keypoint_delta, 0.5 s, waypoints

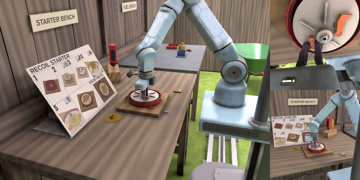R 37 440 932, 0 100 0, 41 1 91, 18. Base. Camera 1351, -1 41 91, 100 3 0

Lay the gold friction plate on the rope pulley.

R485473490497500503503500499 B500500500
